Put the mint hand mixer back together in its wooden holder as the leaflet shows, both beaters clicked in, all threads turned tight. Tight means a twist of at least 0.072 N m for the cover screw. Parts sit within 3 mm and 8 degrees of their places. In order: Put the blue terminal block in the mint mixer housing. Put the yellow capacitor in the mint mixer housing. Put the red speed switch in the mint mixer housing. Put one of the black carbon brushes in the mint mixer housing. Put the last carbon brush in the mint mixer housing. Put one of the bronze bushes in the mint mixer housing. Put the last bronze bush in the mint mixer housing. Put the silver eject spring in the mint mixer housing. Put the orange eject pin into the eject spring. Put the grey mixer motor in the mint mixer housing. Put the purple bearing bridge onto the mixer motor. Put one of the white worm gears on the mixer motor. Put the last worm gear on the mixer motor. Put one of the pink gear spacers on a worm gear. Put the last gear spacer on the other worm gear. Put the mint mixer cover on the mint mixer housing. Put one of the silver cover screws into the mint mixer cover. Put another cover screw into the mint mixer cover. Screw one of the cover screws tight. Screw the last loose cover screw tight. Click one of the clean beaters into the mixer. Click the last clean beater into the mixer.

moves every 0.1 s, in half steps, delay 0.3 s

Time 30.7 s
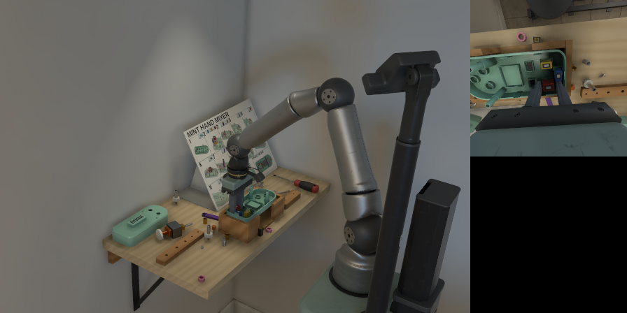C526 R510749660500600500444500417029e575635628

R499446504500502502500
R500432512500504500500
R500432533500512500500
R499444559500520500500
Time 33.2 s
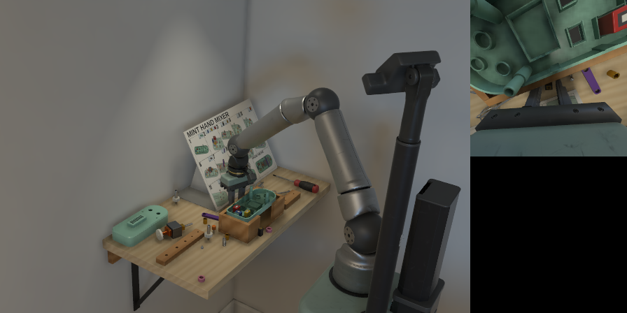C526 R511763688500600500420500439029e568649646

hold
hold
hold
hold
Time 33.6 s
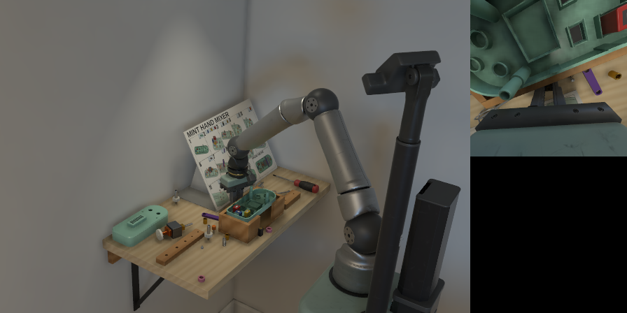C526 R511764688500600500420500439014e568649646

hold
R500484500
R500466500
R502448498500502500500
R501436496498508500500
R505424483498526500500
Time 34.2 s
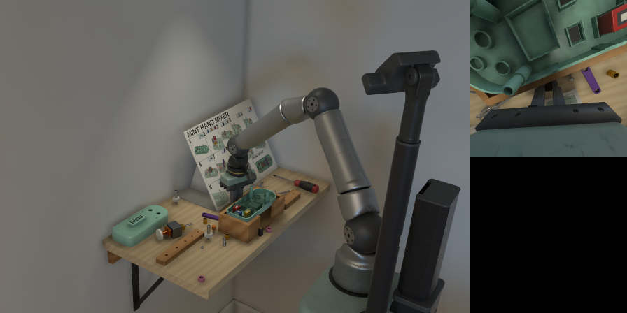C526 R511760688500600500420500439014e569647645

R507420470500548500500
R510436457500566498500
R511460453500576498500
R513480451500580500500
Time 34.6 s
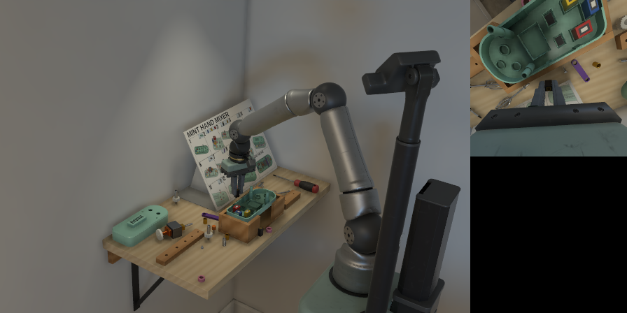C526 R512744685499600500410499457014e573639636

R513494449498580500500
R511504451498578500500e506484466
R510512457500572500500
R510516466500554498500
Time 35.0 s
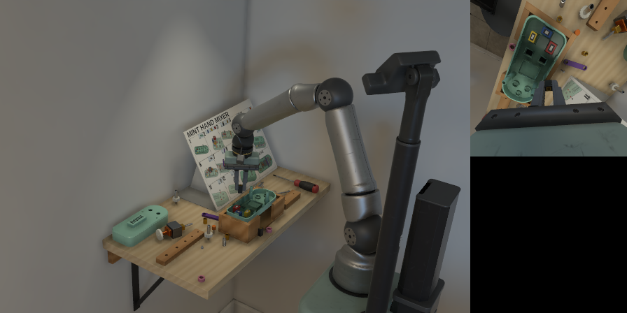C526 R514739674500600500401500515014e573633624

R506518477500534498500
R502512489500518500500
hold
hold
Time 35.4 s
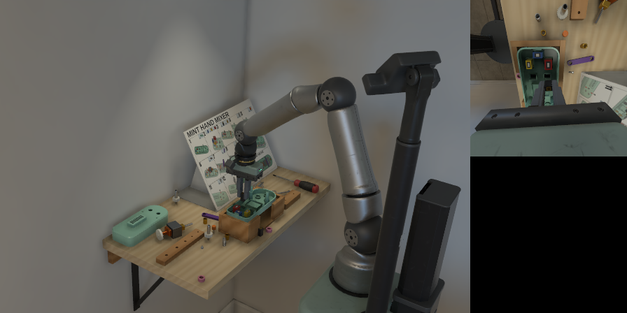C526 R516742666501600500416501554014e573631619

hold
R500512502
R498522502
R498524500
R500518500
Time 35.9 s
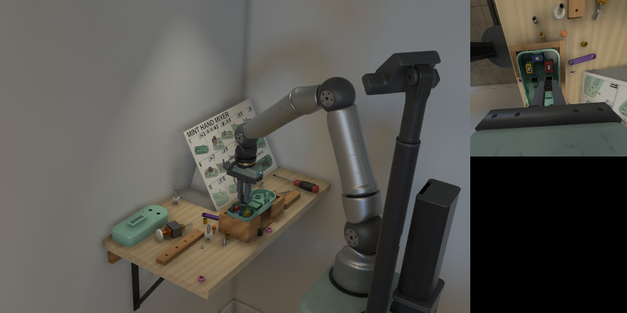C526 R516742666500600500417500556014e573631619

R500514500502500500500
R500514500
hold
hold
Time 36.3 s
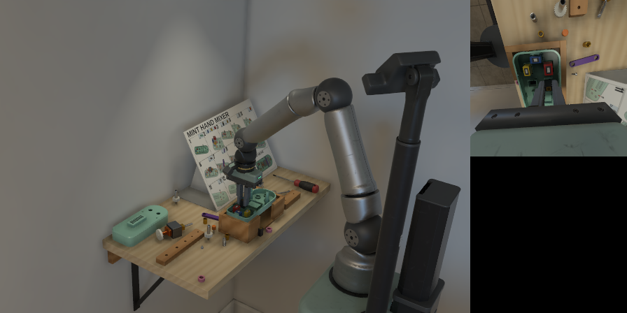C526 R516747666500600500417500556014e571633621

hold
R500502500500500500510
R500502500500500500508
hold
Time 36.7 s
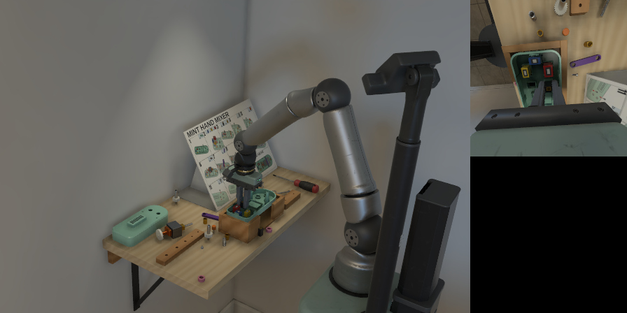C526 R516748666500600501417500556014e571633621

hold
R500490500
R500474500
R502454500
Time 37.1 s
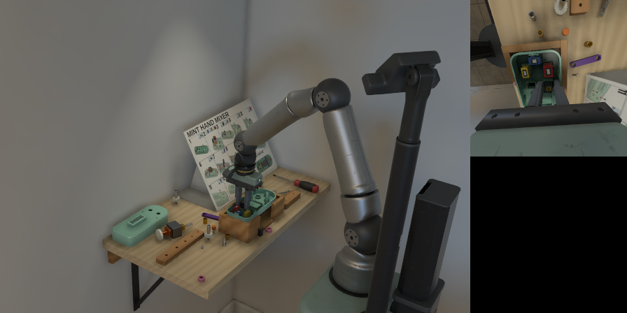C526 R516749666500600501417500556022e571633622

R506438497500498500500
R517432484500490500500
R536432465500480500500
R553444447498468500500
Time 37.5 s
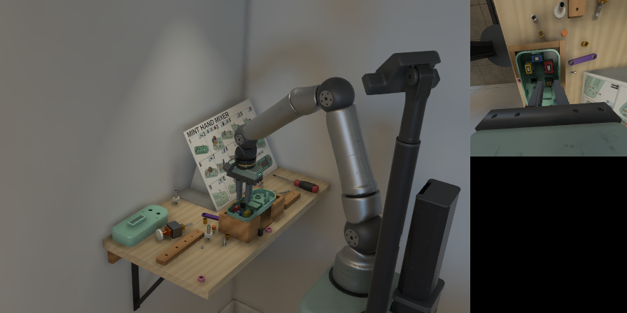C526 R517739666500600501417500555022e574630617

R565464437498458498500
R571488434500448498500
R570506432500436500500
R562526441498426500503
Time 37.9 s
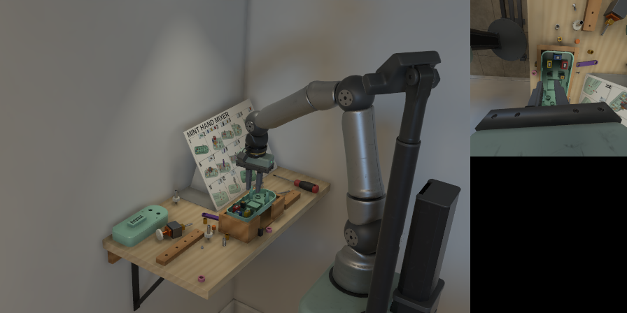C526 R527728655500600500406500535022e585624602

R547544456500420498500
R521560482500416498500
R495570505500416500500
R474578525498424500500
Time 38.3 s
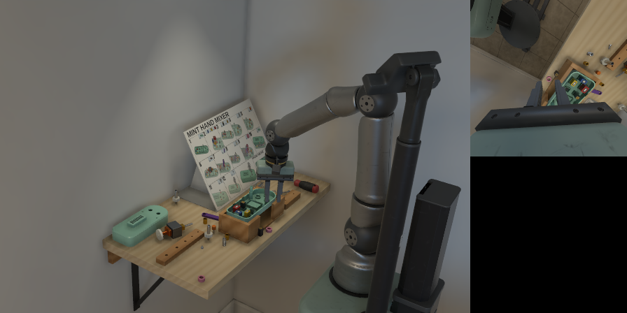C526 R540733643500600500402500482025e593622590

R464576535500436498500
R466566535500454500500
R476550523500474502500
R488530512500490502500
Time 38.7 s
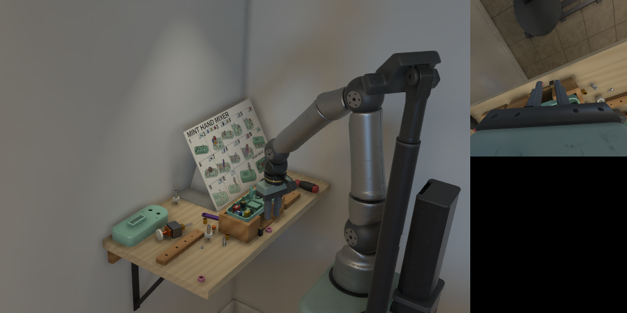C526 R536749647500600500427500431025e583625606

R496512503500496500500
hold
hold
hold
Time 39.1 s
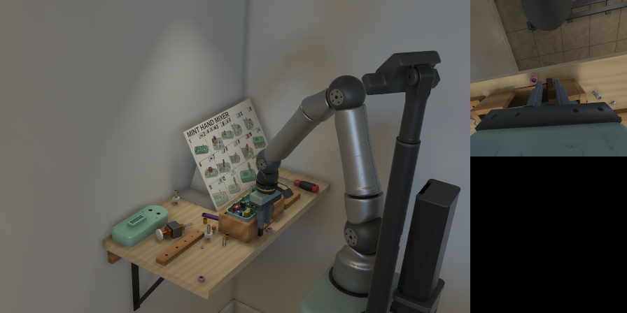C526 R533756650500600499437499422025e578628614

R498500500502490500503e505500507
R494500501502482500500
R496500503500486500500
hold
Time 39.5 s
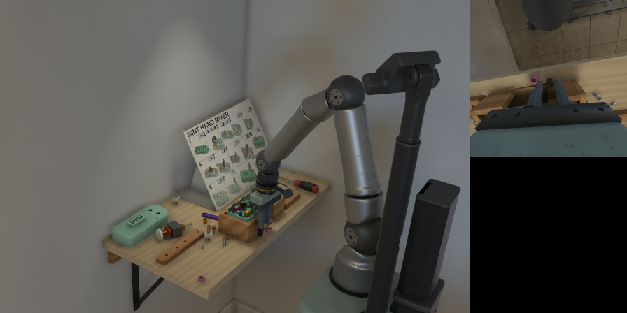C526 R533756650500600500439500420025e579628614

hold
hold
hold
R500510500
R500524500500502500500
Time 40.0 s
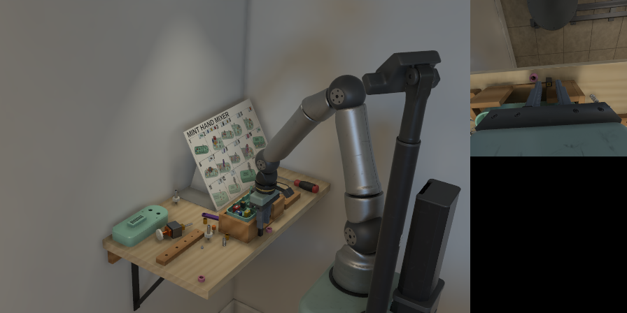C526 R532756650500600500444500417028e579628615

R500532500
R500532500
R500526500
R500518500
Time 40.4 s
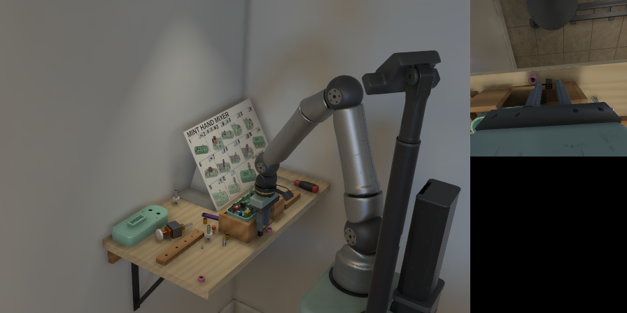C526 R532761650500600500444500417028e577630618

R500508500
hold
hold
R500500500500500500472
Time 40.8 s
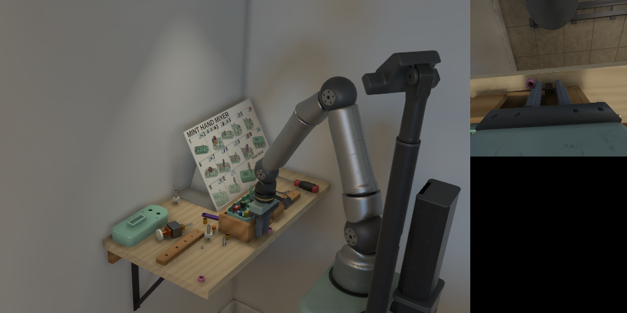C526 R532765650500600500444500417028e574631621

hold
hold
hold
hold
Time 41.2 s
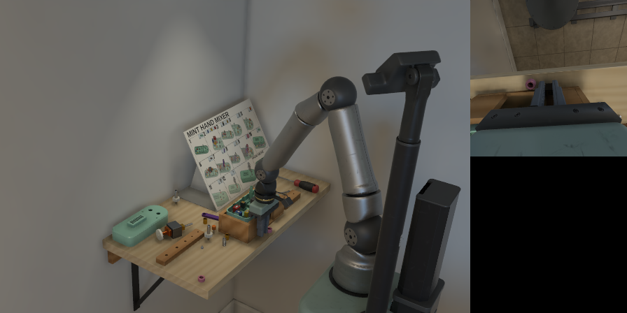C526 R532765650500600500444500417014e574631621

hold
R499496494
R499492486
R499492476
R500498469
R501506471
R501508482
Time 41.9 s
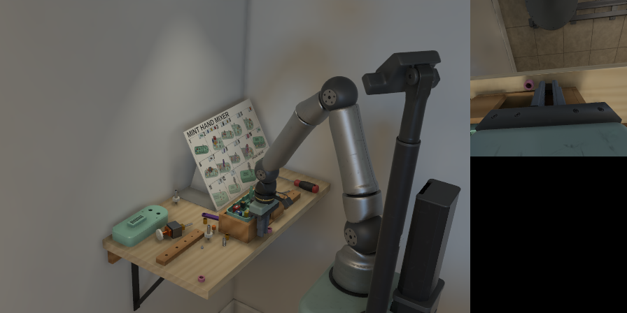C526 R532764647500600500444500417014e575630618

R500506492
R500502498
hold
hold
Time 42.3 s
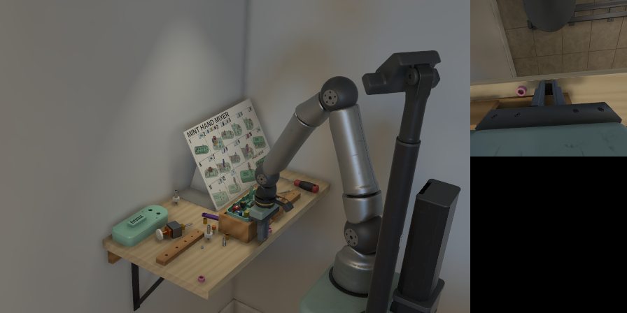C526 R532765643500600500444500417014e574630617

R500500500500500500510
hold
hold
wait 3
R500498500
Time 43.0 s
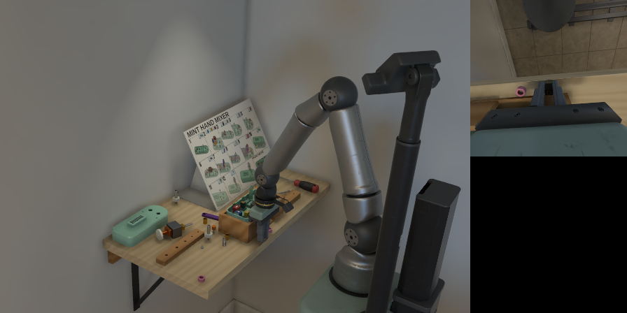C526 R532765643500600500444500417024e574630617

R500486500
R500470500
R500456500
R498454502500500500504
R494474503500502500500
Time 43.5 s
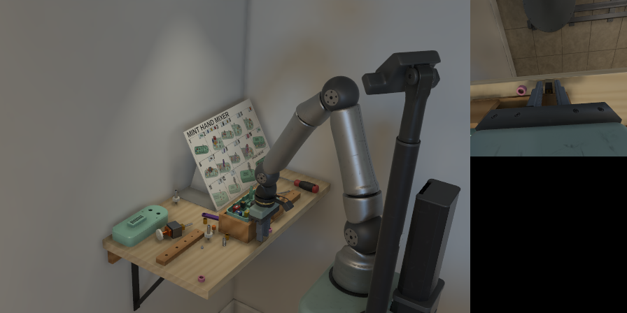C526 R532760643500600500444500417024e576629615

R491500506500506500500
hold
hold
hold
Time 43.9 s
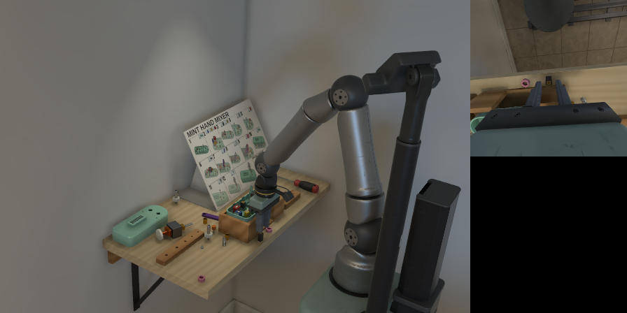C526 R531756644500600500442500419028e579627611

hold
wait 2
R500518500498500500500
R500534500
R500534500
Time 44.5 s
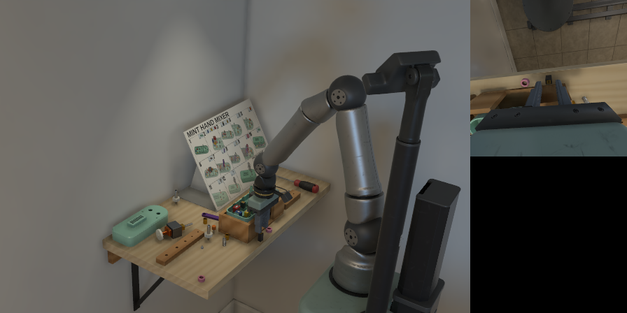C526 R531756644500600500441500419028e578627612

R500526500
R500514500
hold
R500500500
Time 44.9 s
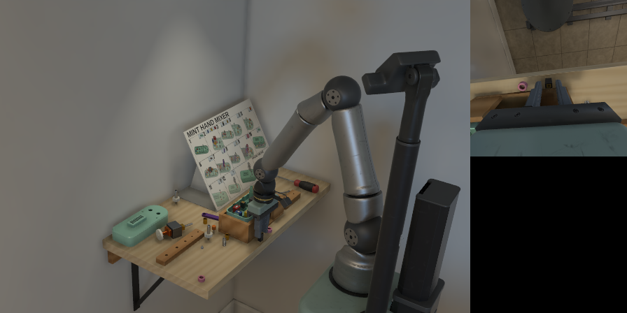C526 R531762644500600499442499419028e575630617

R500500500500500500472
hold
hold
hold
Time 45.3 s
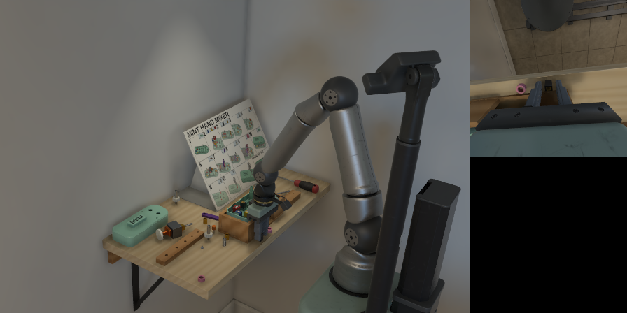C526 R531764644500600499442499419025e574630617

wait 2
R500482500
R502460500500506500500
R510434498500526500500
R517416495500548500500
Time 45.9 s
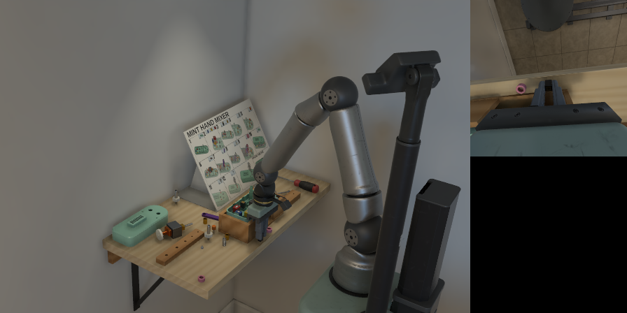C526 R531763644500600499442499419014e575629616

R518416499500570500500
R514426508500582498500
R502440520500586498500
R489452529500588500500
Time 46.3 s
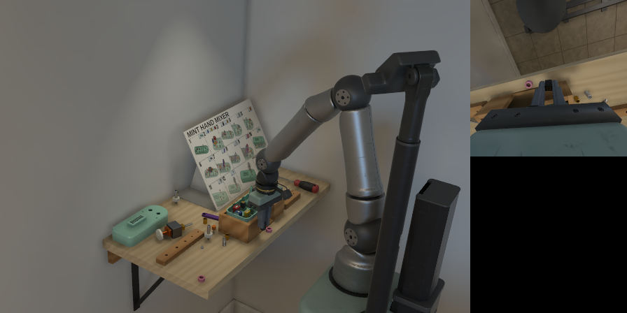C526 R534748643499600500422499437014e585624602

R478468543500590500500
R465482553500588500500
R458510559500580500500
R456534555500568500500
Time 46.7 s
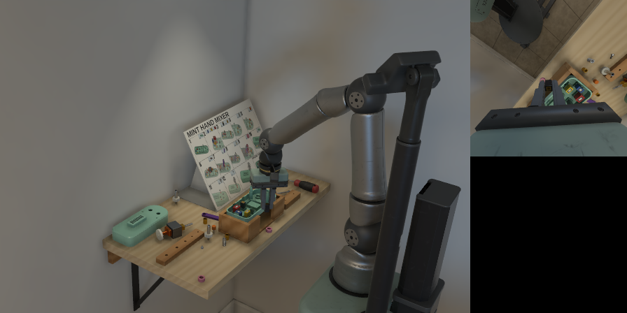C526 R533735648500600500400500499014e587623600

R468544537500544500500
R487540517502518502500
R499524504502504502500
hold
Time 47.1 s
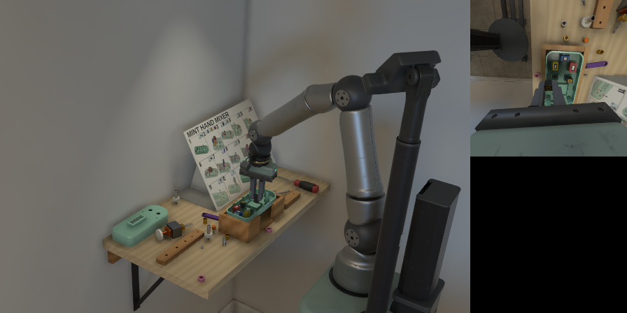C526 R524739660500600499415501552014e577627611

R500500500500500500500
hold
R500502500
R500510498
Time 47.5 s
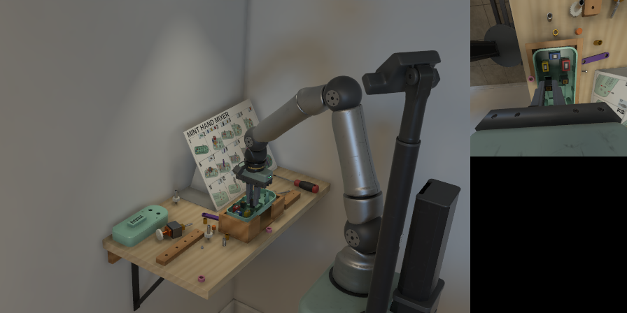C526 R524743661500600500417500556014e576628613

R500518498
R500518500
R500516500
R500514500
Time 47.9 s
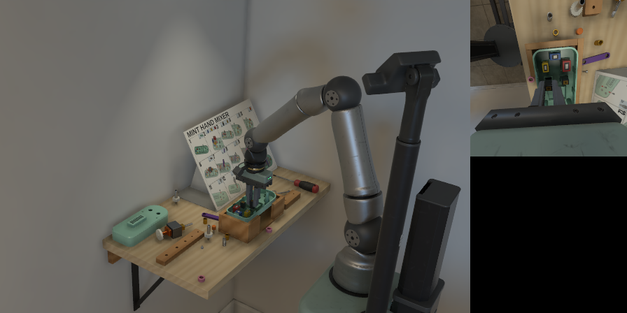C526 R524745661500600500417500556014e575629614

R500512500
hold
R500502500
hold
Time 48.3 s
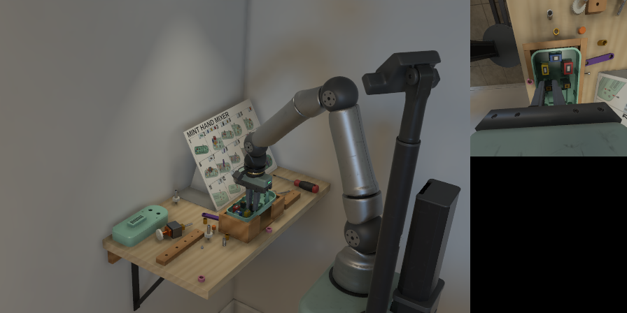C526 R524748661500600500417500556014e574629615

hold
R500500500500500500510
R500500500500500500508
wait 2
R500490500
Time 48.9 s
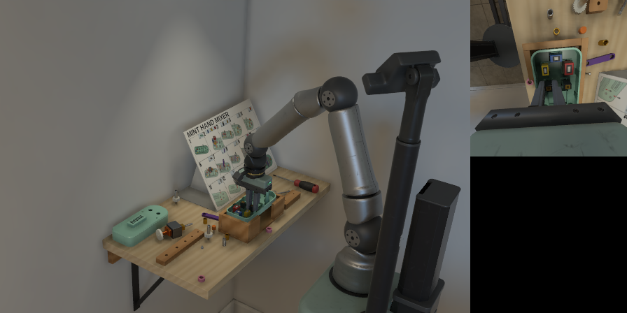C526 R524748661500600500417500556024e574630615

R500472500
R500450500
R498430498
R492414491
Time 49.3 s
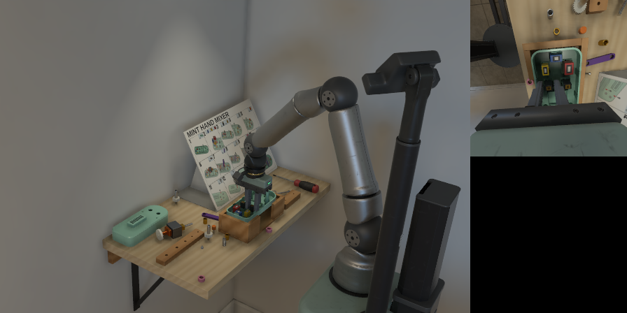C526 R524747661500600500417500556022e575629614

R482404483
R466420470500500498504
R446450453
R437498447
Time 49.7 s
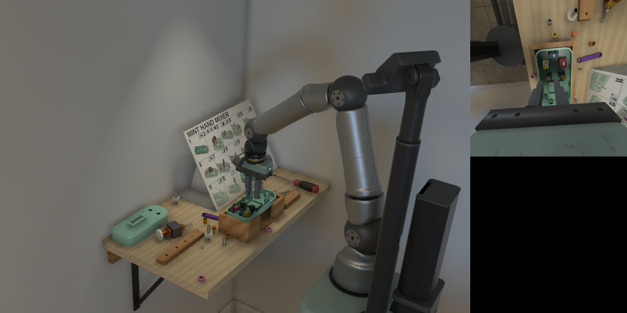C526 R522730660500600500417500556022e581625606

R444548452
R456582462e461516532
R468596471500500502500
R480600481
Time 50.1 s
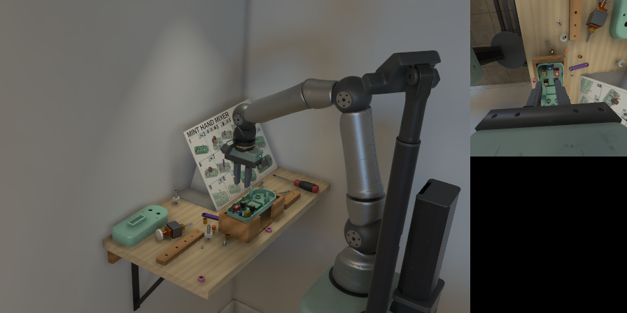C526 R511724650501600500417500556026e577626605

R486602489
R493588493
R497564496
R500538498
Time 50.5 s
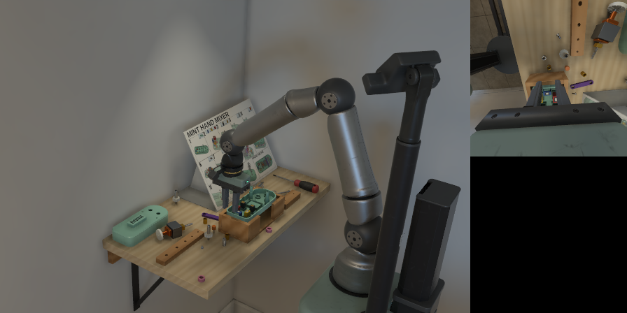C526 R505745644500600500417500556026e566631613

hold
hold
hold
hold
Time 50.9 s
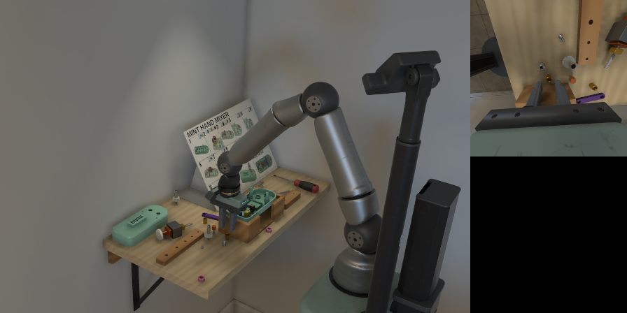C526 R504757644500600500417500556026e561634617

R498518500498500500500
R498534500
R498534500
R502524500
